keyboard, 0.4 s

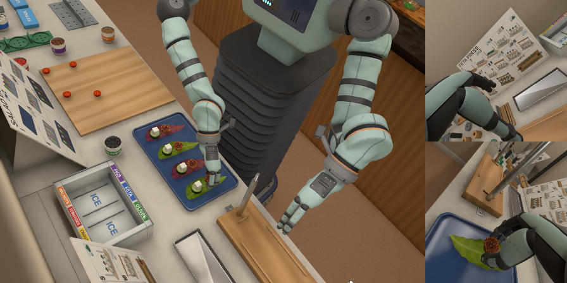R 144 861 586, 0 100 0, 21 0 -98, 27, tips 13 20 105, 18 59 106, 4 60 105. L 284 623 361, 0 100 0, 69 0 73, 81, tips 13 10 103, 18 -89 104, 3 -90 105. Base. Camera 908, 13 76 64, 98 -17 0

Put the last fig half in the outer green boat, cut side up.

R> a1 f17 x15
